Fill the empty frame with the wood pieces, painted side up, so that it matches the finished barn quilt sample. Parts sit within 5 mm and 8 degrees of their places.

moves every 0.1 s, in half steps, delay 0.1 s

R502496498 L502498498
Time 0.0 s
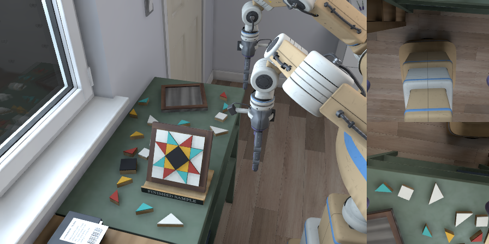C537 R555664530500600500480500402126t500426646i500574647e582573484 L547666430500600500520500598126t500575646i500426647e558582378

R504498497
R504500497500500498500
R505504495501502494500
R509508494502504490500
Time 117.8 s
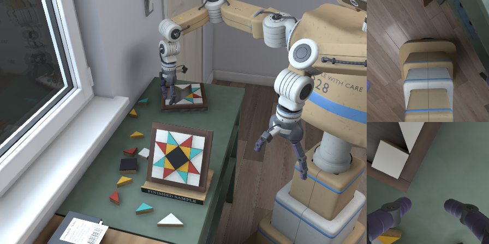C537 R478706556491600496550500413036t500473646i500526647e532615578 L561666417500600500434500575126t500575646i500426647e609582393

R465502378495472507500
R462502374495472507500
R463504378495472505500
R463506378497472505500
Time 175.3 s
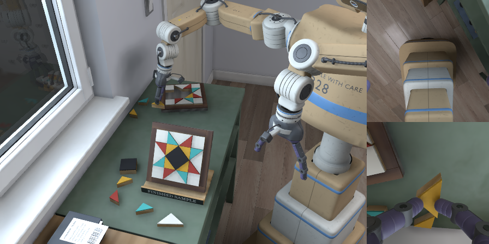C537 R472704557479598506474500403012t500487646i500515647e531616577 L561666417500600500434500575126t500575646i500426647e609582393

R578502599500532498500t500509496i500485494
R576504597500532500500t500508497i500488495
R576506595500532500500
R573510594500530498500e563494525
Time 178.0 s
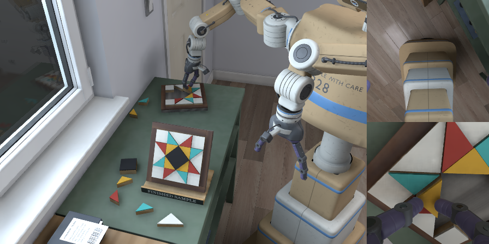C537 R503715600485598514432500426012t500487646i500515647e558613592 L561666417500600500434500575126t500575646i500426647e609582393

R506502501
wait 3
Rt500506497i500489496
Rt500501499i500495498
Rt500495500i500502500
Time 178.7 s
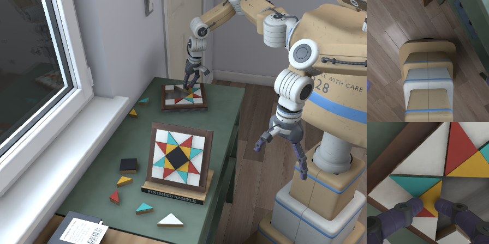C537 R504716601484598514432500426012t500487646i500515647e558613592 L561666417500600500434500575126t500575646i500426647e609582393

Rt500493500i500505500
Rt500493500i500507500
Rt500496500i500504500
Rt500499500
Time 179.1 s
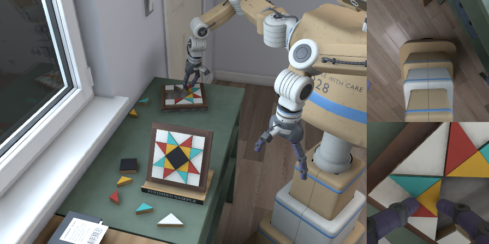C537 R504716601485598514432500426021t500480646i500518646e558613592 L561666417500600500434500575126t500575646i500426647e609582393

hold
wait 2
R504484499
R504464499
R504454499
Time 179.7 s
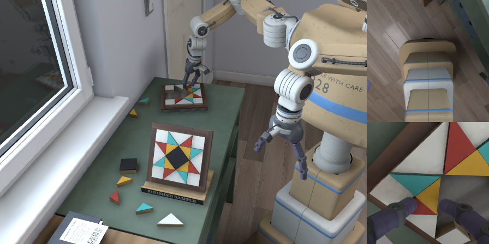C537 R504714601485598514432500426024t500479646i500520646e559613592 L561666417500600500434500575126t500575646i500426647e609582393

R502460500
R502474500
hold
hold
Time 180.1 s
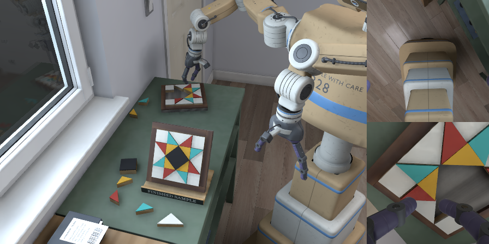C537 R504707600484598514432499426024t500479646i500520646e561609592 L561666417500600500434500575126t500575646i500426647e609582393

hold
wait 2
B505502500
B514504501
B523507503
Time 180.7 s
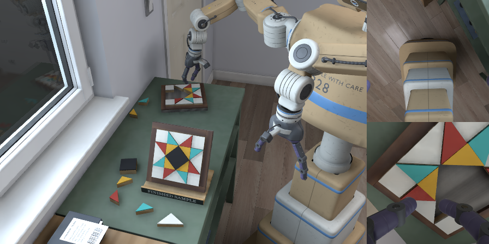C537 R504707600484598514432499426024t500479646i500520646e561609591 L561666417500600500434500575126t500575646i500426647e609582392

B530510503
B537512504
B542513504
B545514504
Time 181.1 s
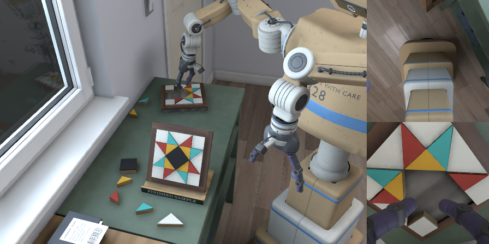C537 R495707587484598514433500426024t500479646i500520646e553609579 L554666404500600500434500575126t500575646i500426647e603582381

B545514505
B542513505
B539513504
B532510503
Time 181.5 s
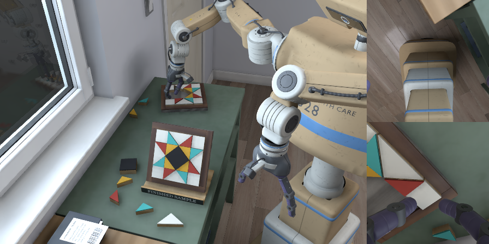C537 R483707568484598513434500425024t500479646i500520646e541609561 L544666386500600500433500574126t500575646i500426647e593582364

B524507502
B515505501
hold
hold
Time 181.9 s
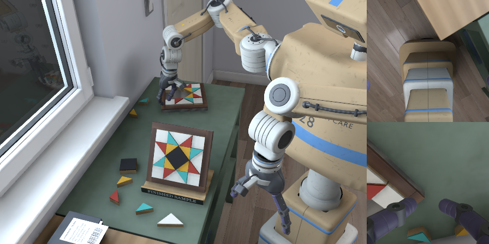C537 R477707558484598513434500425024t500479646i500520646e535609551 L539666376500600500432500573126t500575646i500426647e588582354

hold
hold
hold
hold
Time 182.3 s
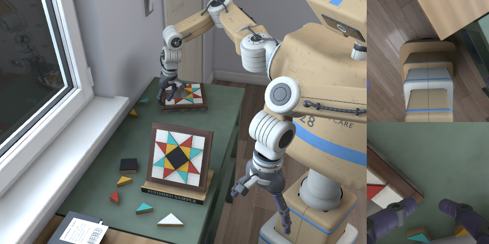C537 R477707558484598513434499425024t500479646i500520646e534609551 L540666376500600500432500573126t500575646i500426647e588582353

hold
hold
R497476492t500494500i500506500
R486456478
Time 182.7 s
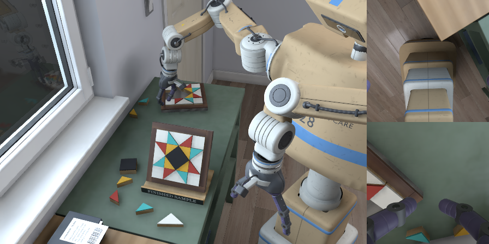C537 R477707558484598513434500424024t500479646i500520646e534609551 L539666376500600500432500573126t500575646i500426647e588582353

R463460445500502500500
R438474415500506500500
R425486398500510500500
R425494394500510500500
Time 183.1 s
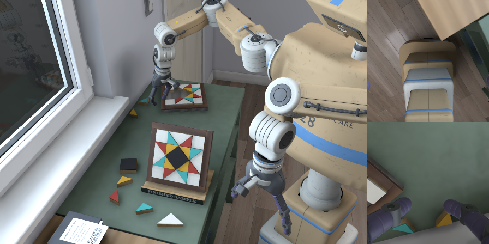C537 R469700547484598514433499426035t500474646i500525646e527608548 L540666376500600500432500573126t500575646i500426647e588582354

R428498392502508500500
R432498389502508500500
R438498386500504500500
R444498385
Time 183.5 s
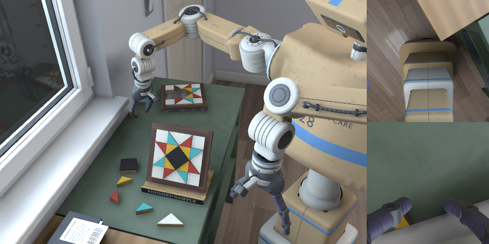C537 R452700523486598515428500431036t500473646i500526646e506614537 L539666376500600500432500573126t500575646i500426647e588582353

R452498388500496502500
R465498392500492502500e443514422
R480496396500484500500e452500427
R490492396500478502500e461498431
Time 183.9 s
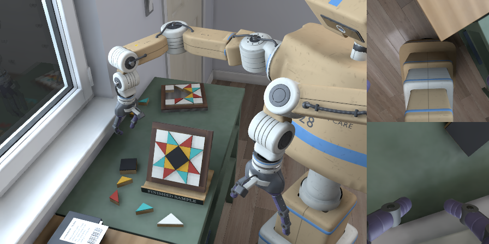C537 R441700499486598514430500429036t500473646i500526646e492620520 L539666376500600500432500573126t500575646i500426647e588582353

R505494392500472502500e470492440
R520496383500468500500e474480437
R539496385500464500500e476476439
R553500384498460500500e482472438 Le497500505
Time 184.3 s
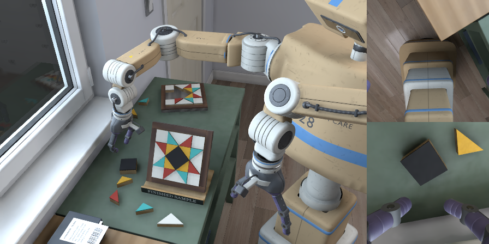C537 R441700475483598512446500416036t500473646i500526646e485617506 L539666376500600500432500573126t500575646i500426647e588582354

R565504397498464500500e485470442 Le499502504
R571508410500470500500e488480439
R579512413500474498500e490492435
R586518414500478498500
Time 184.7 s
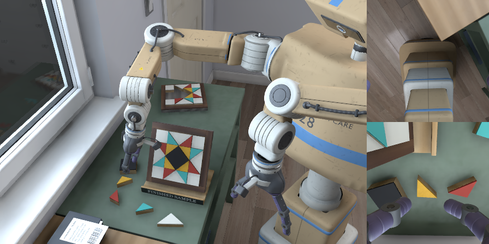C537 R454701452479598507470500405036t500473646i500526646e481611493 L539666376500600500432500573126t500575646i500426647e588582354

R592522415498480498500
R596526412498480498500e502504407
R590528413500484500500e508504396
R577528421500486500500e515514401
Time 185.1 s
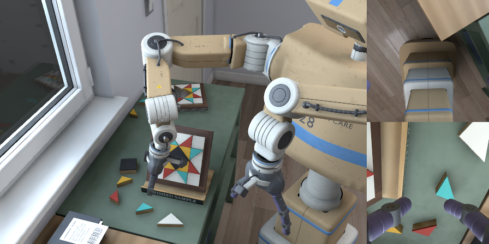C537 R473707433479598503485500401036t500473646i500526646e480612475 L539666376500600500432500573126t500575646i500426647e588582354

R557524434498488498500e513518427
R531516453498492498500e513518453 Le497504505
R514506475
R505500493500498500500
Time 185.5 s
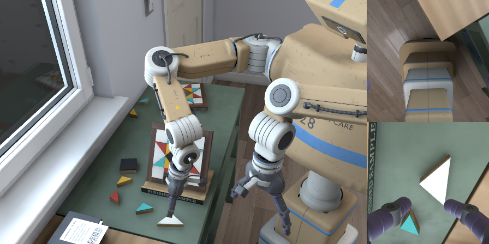C537 R485713418479598501494500400036t500473646i500526646e484615458 L539666376500600500432500573126t500575646i500426647e588582354

R504498499
hold
R502498500
R502510502
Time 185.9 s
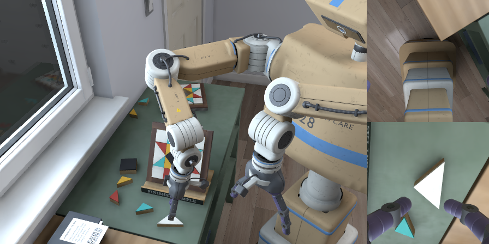C537 R485713417479598501495500400036t500473646i500526646e484616457 L539666376500600500432500573126t500575646i500426647e588582354

R501524504
R500530502
R502530502
R504524501
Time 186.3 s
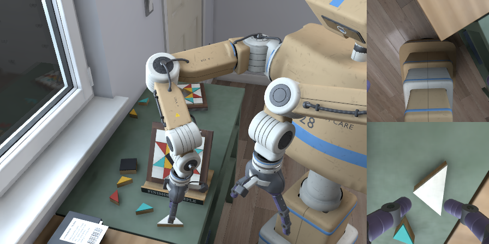C537 R485718418479598502494500400036t500473646i500526646e484619457 L539666376500600500432500573126t500575646i500426647e588582354

R504512501
R502502500
hold
hold
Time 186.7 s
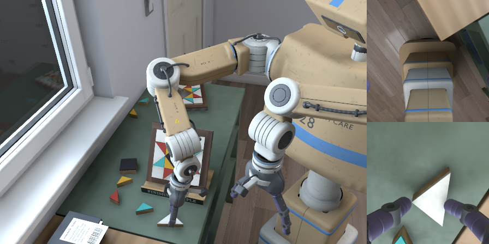C537 R485722418479598501494500400036t500473646i500526646e484622457 L539666376500600500432500573126t500575646i500426647e588582354

hold
Rt500505500i500495500
hold
Rt500505500
Rt500505500i500495500
Rt500505500i500495500
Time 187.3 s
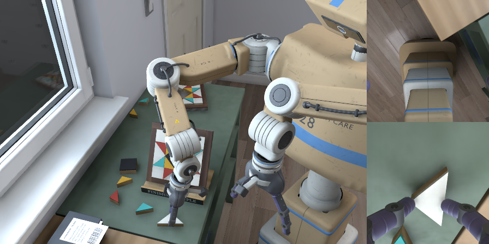C537 R485722418479598501495500400027t500478646i500522646e484622457 L539666376500600500432500573126t500575646i500426647e588582354

Rt500505500
R502498502500498500500t500499500i500495500
Rt500504498i500494498
Rt500511496i500484494
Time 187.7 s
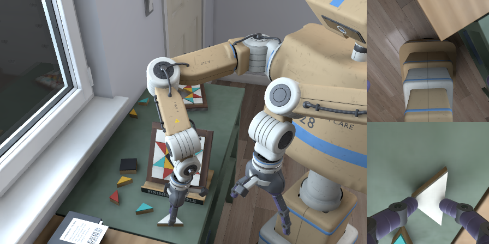C537 R485721418479598501495500400023t500481647i500520647e484621457 L539666376500600500432500573126t500575646i500426647e588582354

Rt500518493i500476489
Rt500519492i500474488
hold
R504498499
R504496499
R502484502500502500500
R500462502500504500500t500516494i500478491
R480446517500516500500t500511496i500485494
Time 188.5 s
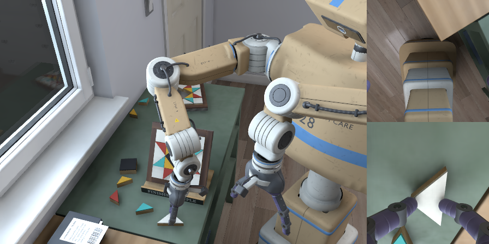C537 R485721418480598501495500400023t500480646i500520647e484621457 L539666376500600500432500573126t500575646i500426647e588582354

R448440543500532502500t500510497i500487495
R423448565500542500500t500509497i500488496e488464563
R413464576500544500500t500511496i500485494
R410476583500544500500t500509497i500488496
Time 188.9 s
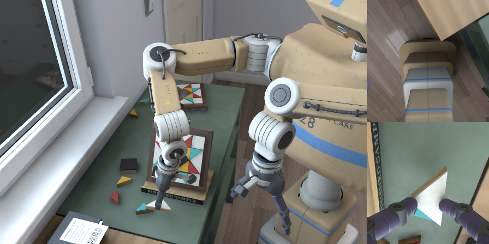C537 R474709426480598505475500403023t500480646i500520647e482613467 L539666376500600500432500573126t500575646i500426647e588582354

R414482586502540500500
R424486585502536502500
R432490586502534502500
R445494586500530502500t500510497i500486495
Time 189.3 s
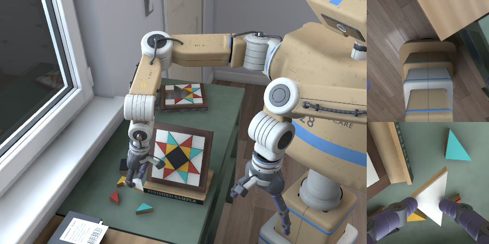C537 R453706447483598512444500417023t500480646i500520647e480612484 L539666376500600500432500573126t500575646i500426647e588582354

R451498589500526502500t500509497i500488496
R459500600500526502500e505502548 Le499502504
R469504612500526502500e511504557
R480506620500526502500e516506562
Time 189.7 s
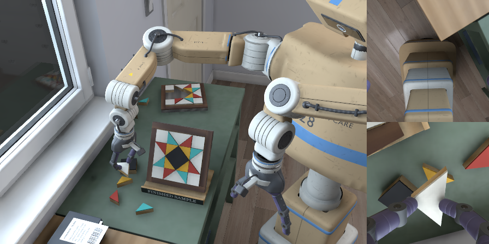C537 R444706464486598514430500429023t500480646i500520647e481613493 L539666376500600500432500573126t500575646i500426647e588582354

R494506618500522502500
R508506614502518502500
R517506609502516500500
R524502603500516500500
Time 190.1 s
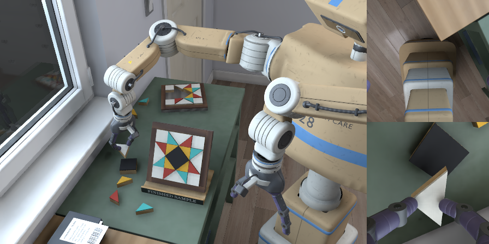C537 R441708491488598517419500442023t500480646i500520647e486614509 L539666376500600500432500573126t500575646i500426647e589582354

R531502607500516502500
R537500608502516502500
R541498605502514500500
R545498608500514500500
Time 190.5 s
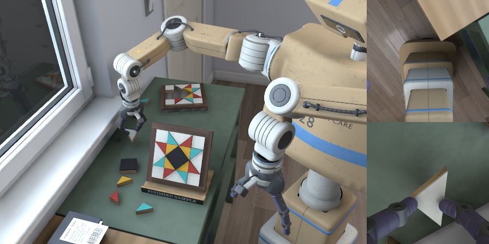C537 R447710514490598518412500452023t500480646i500520647e495617525 L539666376500600500432500573126t500575646i500426647e589582354

R550496610500516500500
R554494615502518500500 L504498499
R556494611502516500500t500510497i500486495e557498544
R558494614502516500500t500509497i500488496e552488536
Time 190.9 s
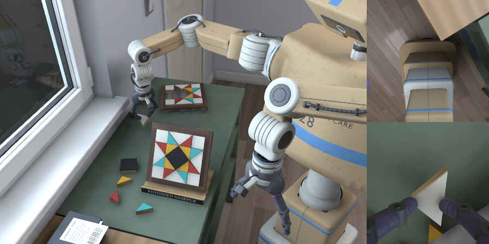C537 R457710538492598519407500463023t500480646i500520647e509621539 L539666376500600500432500573126t500575646i500426647e589582354

R560492614502518500500e553486530
R560492614500520502500e545492527
R558494612500518502500e537494518
R556496613502520500500e520500509
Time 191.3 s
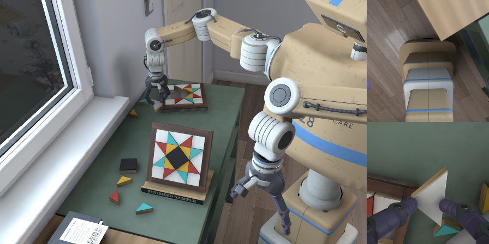C537 R469709563495598520403500476023t500480646i500520647e522619547 L539666376500600500432500573126t500575646i500426647e589582354

R553498607502522500500t500510496i500486495
R543500592502520500500t500512496i500484494
R526502563502516500500t500510496i500486495
R512502535502512502500t500512496i500484494
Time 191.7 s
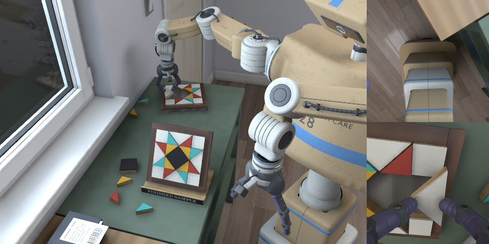C537 R480709587498598520400500490023t500481646i500520647e524619548 L539666376500600500432500573126t500575646i500426647e589582354

R504498514t500513495i500481493
Rt500512496i500484494
R504496497t500509497i500488496
hold
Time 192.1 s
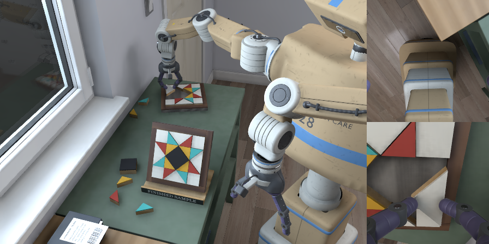C537 R481710592499598521400500496023t500481646i500520647e522620547 L539666376500600500432500573126t500575646i500426647e589582354

R504500497
R501504496500502500500
R501510494500504500500
R503518495
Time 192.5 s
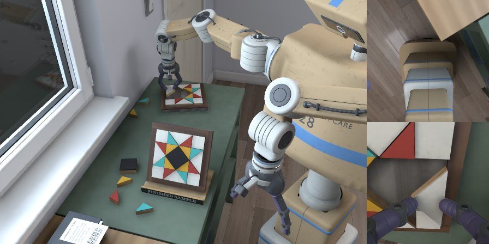C537 R481712591499598521400500497023t500481646i500520647e521621546 L539666376500600500432500573126t500575646i500426647e589582354

R504520497
R504518497
R502512498
R502504498
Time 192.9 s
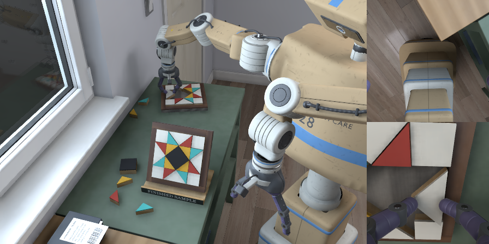C537 R480716591500598521400500497023t500481646i500520647e520623545 L539666376500600500432500573126t500575646i500426647e589582354

R500498498
R500498498
R500498498
hold
